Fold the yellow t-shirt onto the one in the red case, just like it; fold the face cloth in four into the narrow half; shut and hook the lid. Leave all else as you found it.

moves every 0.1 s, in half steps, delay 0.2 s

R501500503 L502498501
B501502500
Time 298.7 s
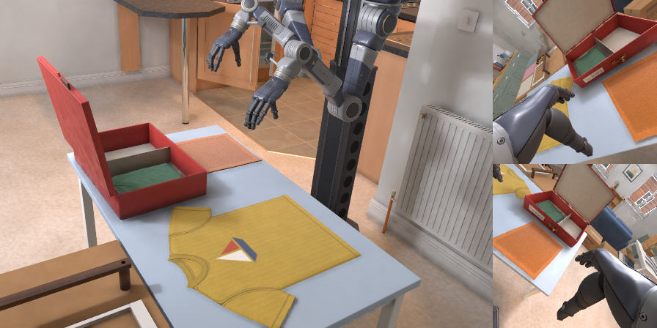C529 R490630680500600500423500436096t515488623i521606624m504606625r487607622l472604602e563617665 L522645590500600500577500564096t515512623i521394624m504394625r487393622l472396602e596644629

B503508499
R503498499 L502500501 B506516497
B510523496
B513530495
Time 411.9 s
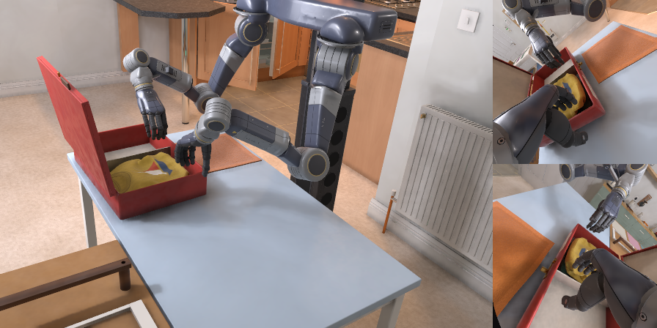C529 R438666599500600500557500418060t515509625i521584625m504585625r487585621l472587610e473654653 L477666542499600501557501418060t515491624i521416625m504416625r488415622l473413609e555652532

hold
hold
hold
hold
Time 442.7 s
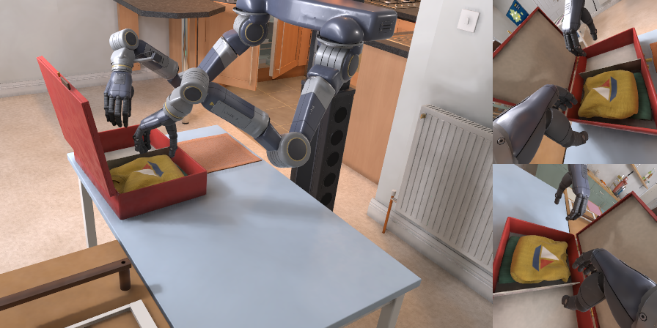C529 R417646580500600500503500400060t515509624i521584626m504585625r487585622l473587609e458641645 L451646530500600501593500462060t515491625i521415625m504416625r488416622l472413609e538637522

R499514474500508500500r500495500l500495500 L473514507500492500500m500505500
R498514476499508502500t500504500i500495500m500495500r500495500l500495500 L474514508500490500500t500496500i500505500m500505500r500505500l500504500
R499514478499508502500t500504500i500495500m500495500r500495500l500495500 L477514507499490502500t500496500i500505500m500505500r500505500l500504500
R502516478500508500500t500504500i500495500m500495500r500495500l500495500 L479516508497492501500t500496500i500505500m500505500r500505500l500505500
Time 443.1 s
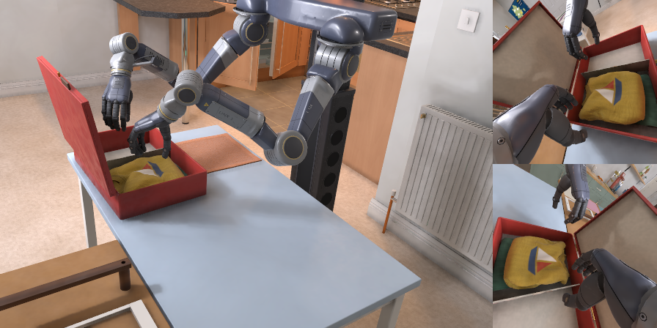C529 R416649574500600500497500400050t515514624i521579626m504580625r487579622l473581609e459642643 L445649531501600501595500468050t515486625i521420626m504421626r488421622l473418609e535636524

R501516479500510500500t500504500i500495500m500495500r500495500l500495500 L480518507500492500500t500496500i500505500m500505500r500505500l500504500
R500516481500510500500t500504500i500494500m500495500r500495500l500495500 L478516506500492500500t499496500i500505500m500505500r500505500l500504500
R500518481500508500500t500504500i500494500m500495500r500495500l500495500 L480518507500490500500t499496500i500505500m500505500r500505500l500505500
R501518482499508502500t500504500i500494500m500495500r500495500l500495500 L483518506499490502500t500495500i500505500m500505500r500505500
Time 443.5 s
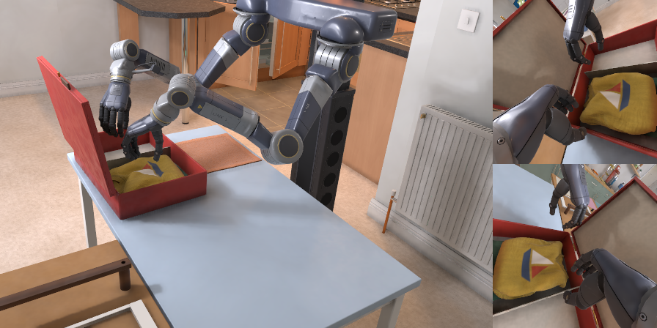C529 R416653569500600500489500401038t515519624i521571626m504573625r487572622l473574609e461643641 L439653533501600501597500475038t515481625i521428626m504429626r488428622l473424609e533636526

R500520484499508502500t500504500i500494500m500495500r500495500l500495500 L484520507499492502500t500495500i500506500m500505500r500505500l500505500
R502520485500508500500t500504500i500494500m500495500r500495500l499495500 L487520506499492502500t500495500i500506500m500505500r500505500l500505500
R502520485500510500500t499505500i500494500m500495500r500495500l499495500 L487520506500492500500t500495500i500506500m500506500r500505500l500505500
R503520488499510502500t499505500i500494500m500495500r500495500l500495500 L488520505500490500500t500495500i500506500m500506500r500505500l500505500
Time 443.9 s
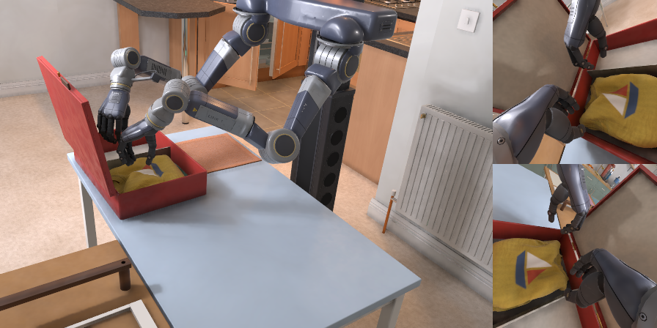C529 R415658565500600500483500401026t516524624i521564626m504566625r487566622l472568609e462644640 L435658534500600500598500482026t515475625i521435626m504435626r488434622l473430609e532637528

R502520489499508502500t500505500i500494500m500495500r500495500l500495500 L490520506499490502500t500494500i500506500m500506500r500505500l500505500
R502522489500508500500t500505500i500494500m500495500r500495500l500495500 L492522505499492502500t500494500i500506500m500506500r500505500l500505500
R503522490500508500500t500505500i500494500m500495500r500495500l500495500 L492522505500492500500t500495500i500506500m500506500r500505500l500505500
R504522493500510500500t500505500i500493500m500495500r500495500l500495500 L492522505500492500500t500494500i500506500m500506500r500505500l500505500
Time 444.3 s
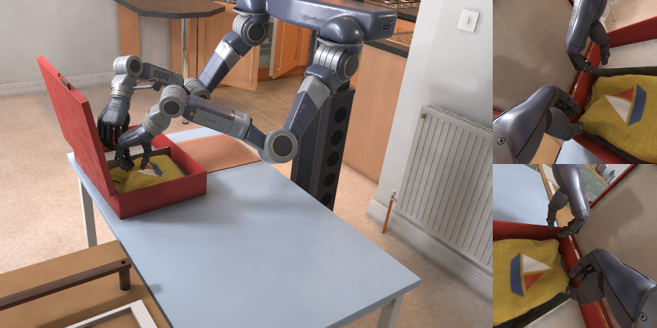C529 R415662563500600500477500403015t515529625i521558626m504561625r487561622l472562609e465646640 L433662535500600500599500488013t515470625i521441626m504441626r488440622l473436609e531639530

R503524495500510500500t500505500m500495500r500495500l500495500 L495524504500492500500t500494500i500506500m500506500r500506500l500505500
R503524495500508500500t500505500i500496499m500495500r500495500l500495500 L498524503500492500500t500494500i500505500r500506500l500505500
R505526496t500505500m500495500r500495500l500495500 L500526504500494500500t500494499l500505500
R504530498t500505500m500495500l500497500 L500530504t500494499l500505500
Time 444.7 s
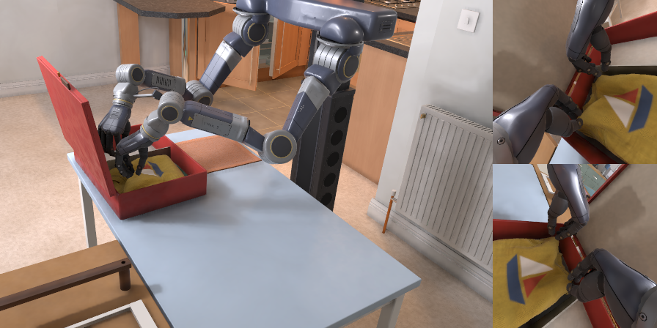C529 R416668561500600500470500405003t515535625i521551626m504555625r487554622l472556609e467648640 L431668535500600500600500494000t515463625i521448626m504449626r488446622l473442609e531640532

R504534498499500502500t500506500m500497500 L500534504t500491497i499505498m500503499
R504534498t500503500m500499500 L500536504t502481492i499512495m500506497e503504502
R504534500t501510496i499495498m500497498 L501534503t503478490i499513494m501506496
R504532500t502521491i498487495m500494497r500498500l500499500 L499530502499500502500i499515494m501506497r500505500l500504500
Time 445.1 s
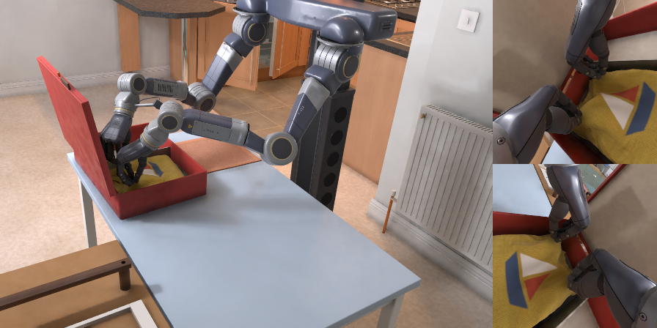C529 R416676560500600500470500405000t515540625i521551626m504550625r487551622l472553609e470650640 L431677536500600500600500495000t515457623i521449626m504451625r488449622l473447609e532642533

R503526499t504531483i498480491m501491495r500496500l500496500 L501526503t505470483i497521490m501509495
R503520499t505532483i498479490m501491496 L502520504t504472484
R504510500m501492496 L503512502t504475486i494515492
R505504503t505529484 L505504503i497516491
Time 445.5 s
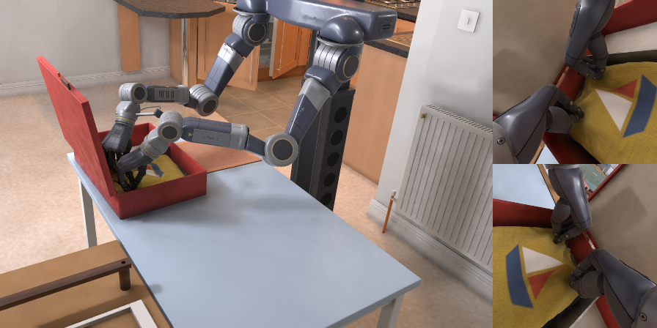C529 R416682560500600500470500405000t514545623i521551626m505548625r487548622l472550609e472651641 L430682537500600500600500495000t513451621i522454624m504451625r488453622l473451609e533644534

R507502504 L508500502
R507500504 L510500503
R509500505 L509500505i498517492
R509500505 L509500508
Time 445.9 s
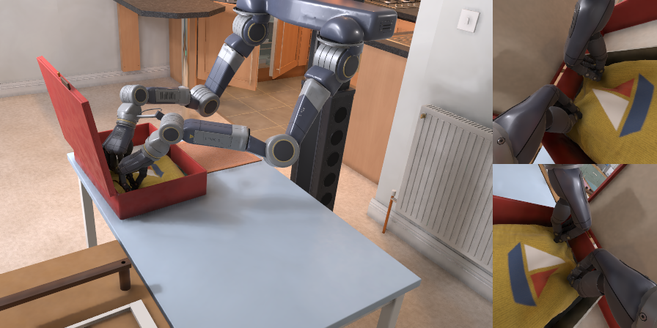C529 R417682561500600500470500405000t514546622i522550626m505548625r487547622l472549609e473652642 L431682537500600500600500495000t513450621i521453624m503450625r488453622l473451609e534644535

R510500506 L511500509
R510500506 L511500509
R510500506 L513498510
R512500507 L514500511
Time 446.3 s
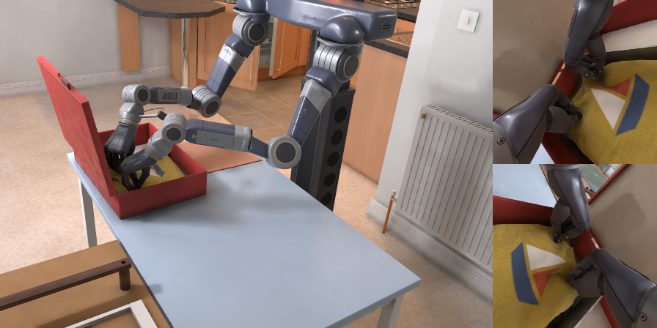C529 R419682562500600500470500405000t514546622i522550626m505548625r487547622l472549609e474653643 L434682539500600500600500495000t513451621i521454624m503450625r488453622l473451609e536646535

R512500507 L514500511
R512498507 L514498511
R514498508 L516498512
R514500508 L516500512
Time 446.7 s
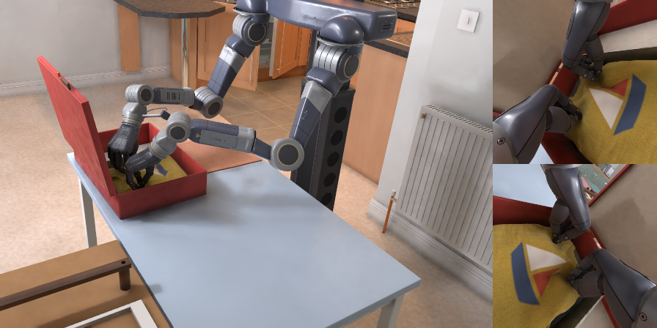C529 R421682563500600500470500405000t514546622i522550626m505548625r487547622l472549609e476654644 L436682541500600500600500495000t513451621i521454624m503450625r488453622l473451609e538648536

R510500506 L511500509
L505500503
hold
hold
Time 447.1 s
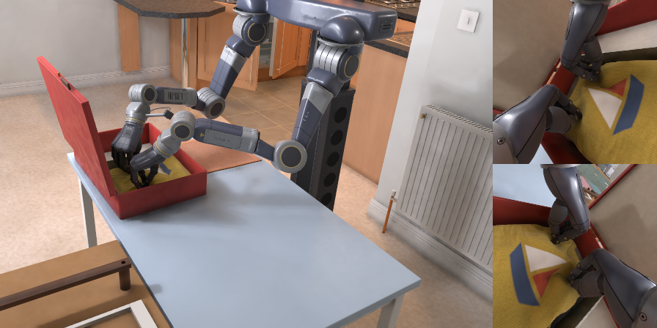C529 R423682564500600500470500405000t514546622i522550626m505548625r487547622l472549609e477655645 L438682542500600500600500495000t513451621i521454624m503450625r488453622l473451609e540649537

hold
hold
R500500500
hold
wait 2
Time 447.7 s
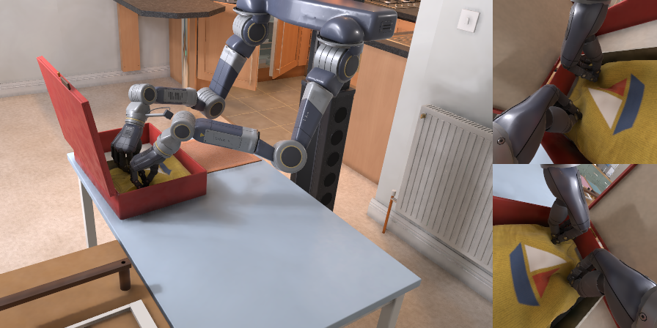C529 R423682564500600500470500405000t514546622i522550626m505548625r487547622l472549609e477655644 L438682542500600500600500495000t513451621i521454624m503450625r488454622l473451609e540649537

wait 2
R502484501t505526485i497481491m500493496 L502484501t506477487i498516492m502510495r499499500l499500500
R502470501t503512493i498492496m500503499r499508501l498507501e484492500 L502470501t504491495i499504498m501500498r499492501l498493501
R502462501t501487501i500513501m499518501r499521501l498519502 L502462501t502515502i501483503m500485501r499482501l497479501
R502460501t501473502i501522500m499529502r499527500l500526500 L502458501t502530504i501473501m499477500r499475500l500472500
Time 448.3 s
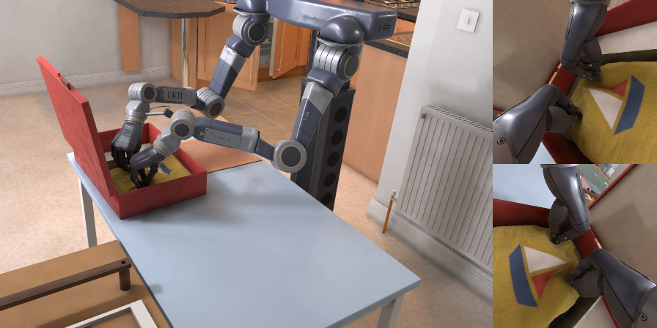C529 R423679564500600500470500405000t514546622i521551626m505549624r487549622l472550610e476654645 L438679542500600500600500495000t513451621i521453625m506449625r487452622l472449610e539648536

R502458501t500472503i500521500m499523502r500521500 L504456500t503529505i500474501m500481501r500482499l501479499
R505458503500502500500i499516499m500513499r502511499l501509499 L509458501500498500500t501522502m500486500r501491499
R509458505500504500500m500503499r501505499l501506499 L513460498500496500500i499493500r501492499l501496499
R514460508500504500500 L517460499500496500500i499497499
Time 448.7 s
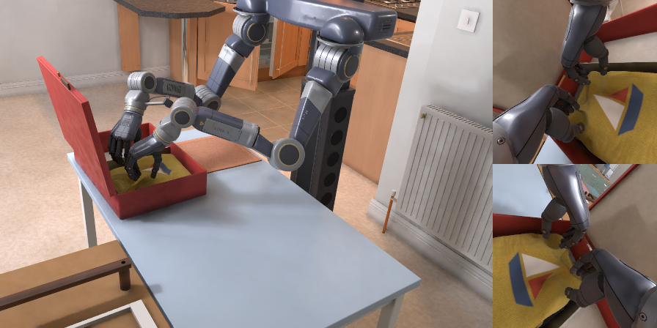C529 R423669564500600500469500405042t515518625i521575626m504576625r487576622l472576610e473653644 L439669542500600500600500496039t515480625i521425626m504426626r487428622l472422610e537647535

R520462510500506500500r500501500 L526462499500494500500
R525464513500510500500 L536464498500492500500r500499500
R529466517500510500500 L543466498500490500500e517502491
R533468519501512498500 L546468497500488500500
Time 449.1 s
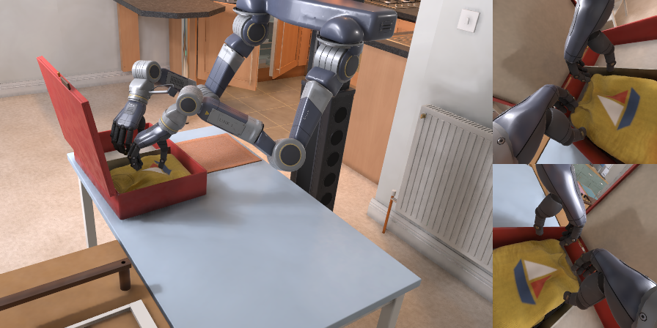C529 R427662566499600500464499407045t515517625i521577625m504577625r487577622l473579609e473653643 L444662542499600500600501500044t515483625i521423625m504424626r487422621l473421609e539647534

R534470520501514498500 L550470497499486497500
R537474520500512500500 L552474498499486497500
R538476522500512500500 L553476497500486500500
R538478522500514500500 L555478498500486500500
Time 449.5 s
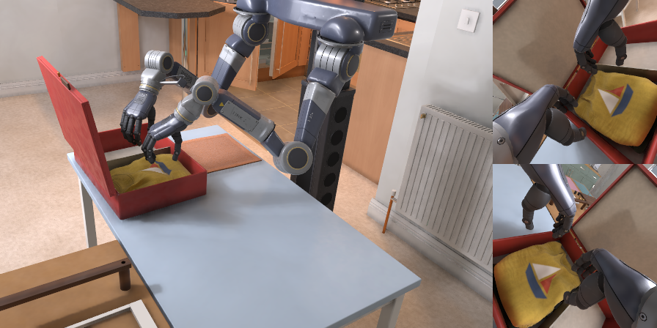C529 R435655571500600500455499411045t515517625i521577625m504577625r487577622l473579609e476654644 L456655541500600500599500512045t515483625i521423625m504424626r487423621l473421609e544649534

R536482521500514500500 L552482498501488498500
R533486519501512498500 L548486498501488498500
R529490517501510498500 L541488497500490500500
R524492514502508501500 L536492498498492499500
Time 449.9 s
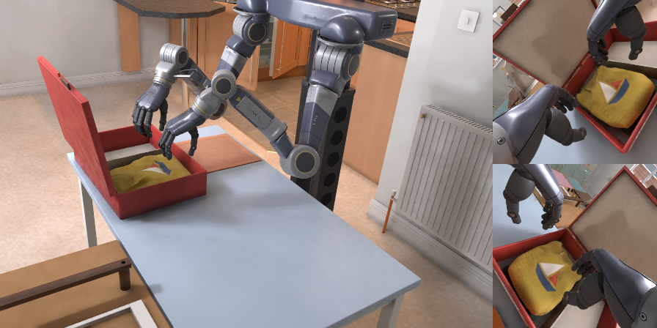C529 R442652575500600499446500416045t515517625i521577625m504577625r487577622l473579609e479656645 L466652540500600500598500521045t515483625i521423625m504424626r487423621l473421609e549652536

R515496509 L522496499
R505498503500502500500
L500500500500500500500
hold
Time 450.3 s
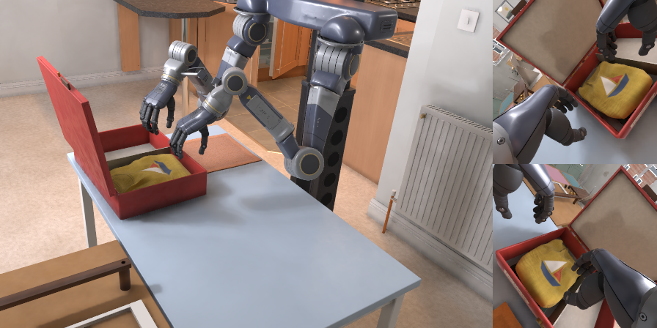C529 R445651577500600500443500418045t515517625i521577625m504577625r487577622l473579609e481657645 L471651540500600500597500524045t515483625i521423625m504424626r487423621l473421609e551653537

L501498503
B494495499
B485486497
B475476495
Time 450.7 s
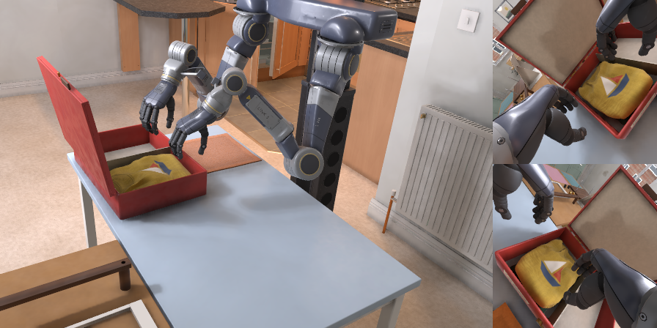C529 R445651578500600500443500418045t515517625i521577625m504577625r487577622l473579609e481657646 L471651540500600500597500524045t515483625i521423625m504424626r487423621l473421609e551653538

L503494514 B467468493
B460463492
B457461492
B458461492
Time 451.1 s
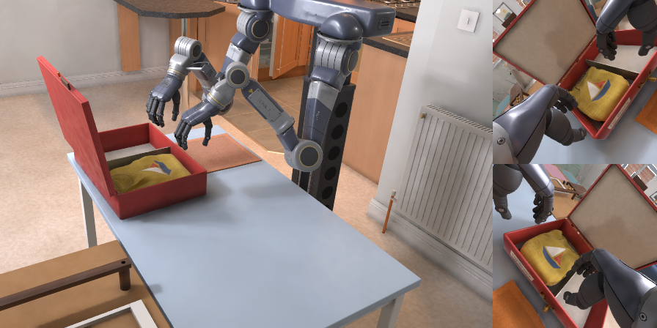C529 R448651599500600500441500419045t515517625i521577625m504577625r487577622l473579609e486657667 L473651562500600500598500522045t515483625i521423625m504424626r487423621l473421609e553653557

B461463492
B466468493
B474476494
B484485496
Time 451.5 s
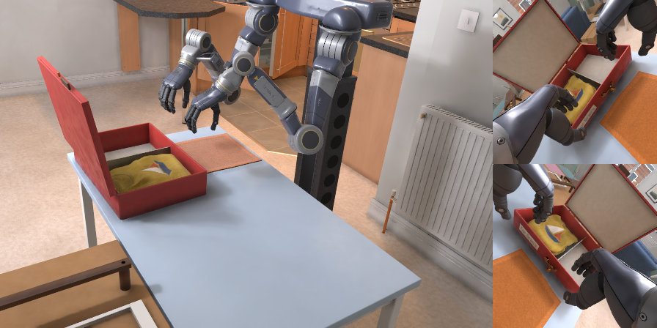C529 R453651626500600500439500420045t515517625i521577625m504577625r487577622l473579609e492657692 L477651587500600499598500520045t515483625i521423625m504424626r487423621l473421609e557653580

B493494499
hold
hold
hold
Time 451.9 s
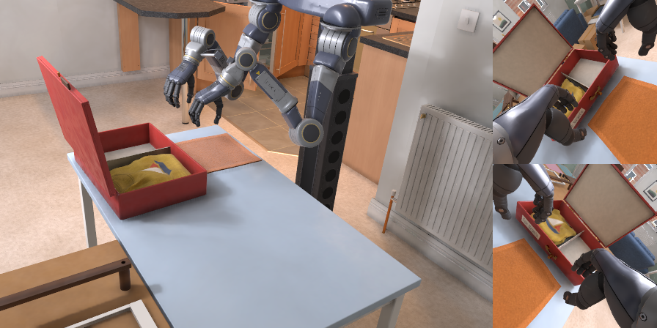C529 R454651632500600500439500421045t515517625i521577625m504577625r487577622l473579609e494657698 L478651593500600499598500519045t515483625i521423625m504424626r487423621l473421609e558653586

hold
hold
hold
hold
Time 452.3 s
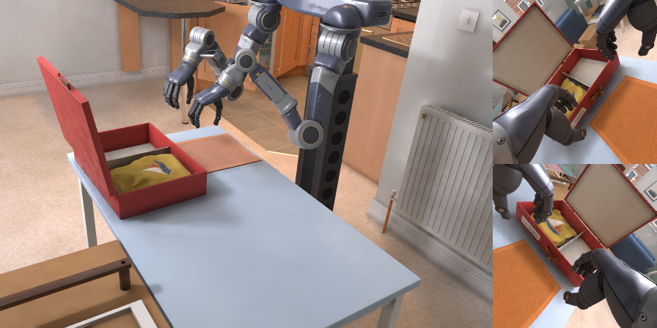C529 R454651632500600500439500421045t515517625i521577625m504577625r487577622l473579609e494657698 L478651593500600500598500519045t515483625i521423625m504424626r487423621l473421609e558653586

hold
R507506504 L507506504
R514514508 L514514508
R521524512 L520524514
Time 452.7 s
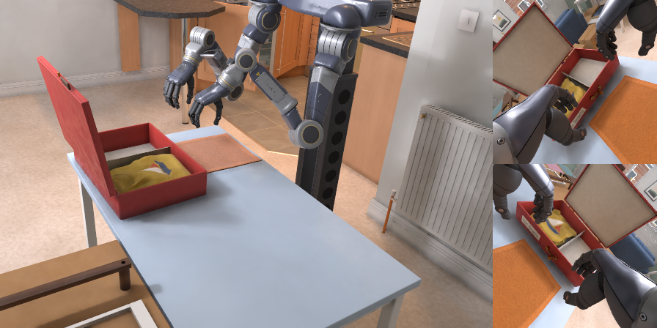C529 R455652632500600500439500421045t515517625i521577625m504577625r487577622l473579609e495657698 L479652593500600500598500519045t515483625i521423625m504424626r487423621l473421609e559654586

R526534515 L526534518
R531542518 L531544518
R534550520 L533550519
R535556519 L534556520
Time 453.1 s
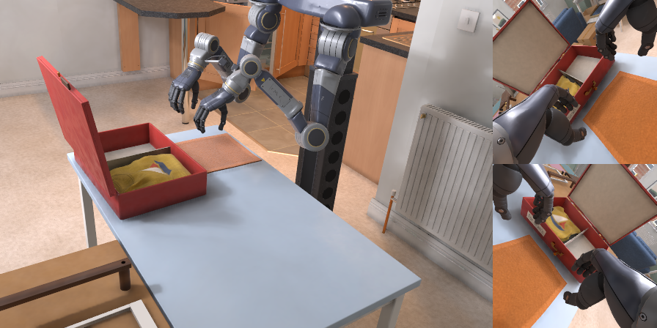C529 R460659635500600500439500421045t515517625i521577625m504577625r487577622l473579609e505661703 L484659596500600500598500519045t515483625i521423625m504424626r487423621l473421609e567659594

R534558518 L534560520
R531560518 L531560518
R528560516 L528560516
R524558514 L522558513
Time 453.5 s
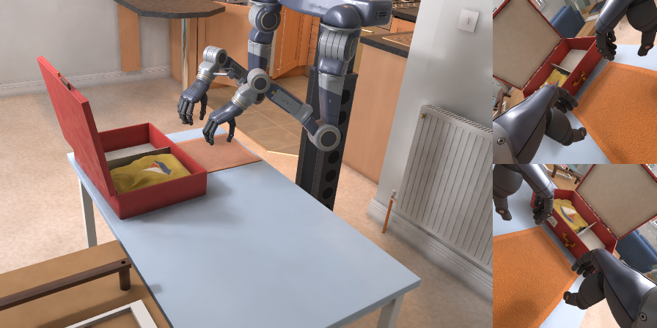C529 R468674639500600500439500421045t515517625i521577625m504577625r487577622l473579609e523664709 L492674601500600500598500519045t515483625i521423625m504424626r487423621l473421609e580664612

R519554511 L519554511
R512546507500498500500 L514546508
R509538505 L509538505
R505528503500500500500 L503528502
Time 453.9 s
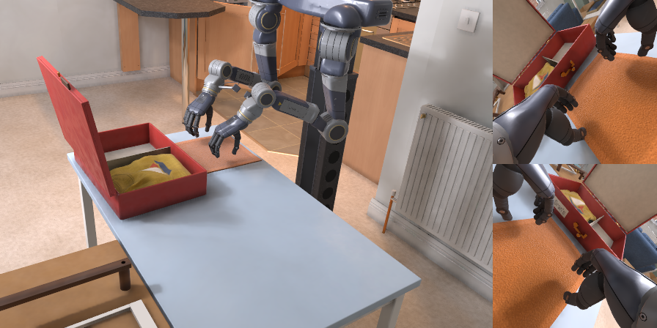C529 R471685641500600500440500420045t515517625i521577625m504577625r487577622l473579609e535663713 L495685603500600500598500519045t515483625i521423625m504424626r487423621l473421609e588663628

R502518501 L503518499
R502508501 L502508501
hold
hold
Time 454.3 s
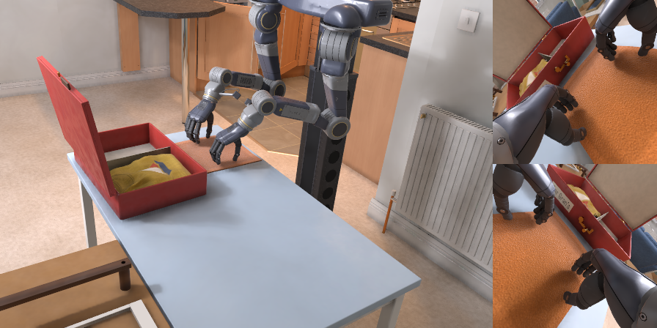C529 R471689641500600500439500421045t515517625i521577625m504577625r487577622l473579609e538662714 L495689603500600500598500519045t515483625i521423625m504424626r487423621l473421609e590662631

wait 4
L500498500
hold
hold
hold
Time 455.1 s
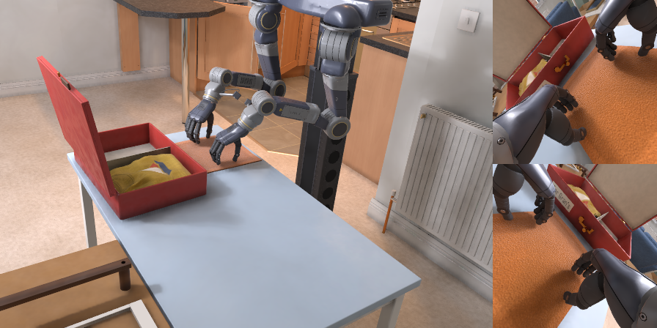C529 R471689641500600500439500421045t515517625i521577625m504577625r487577622l473579609e538662714 L495689603500600500598500519045t515483625i521423625m504424626r487423621l473421609e590662631

R502502501 L502502501
R502504501 L502506501
R502506501 L502508501
R502506501 L502508501
R502506501 L502508501
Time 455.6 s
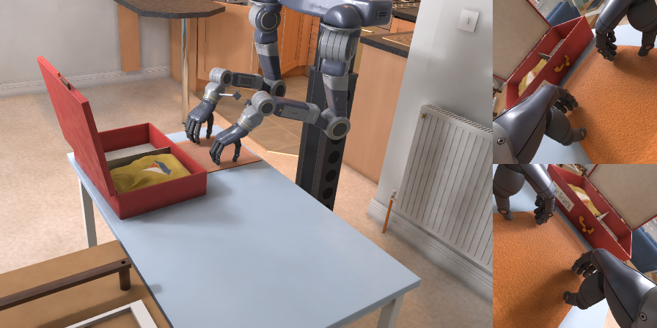C529 R471689641500600500439500421045t515517625i521577625m504577625r487577622l473579609e538662714 L495690603500600500598500519045t515483625i521423625m504424626r487423621l473421609e590662631

R502506501 L502510501
R502506501 L502512501m500499500
L502512501i501499501
R500506500
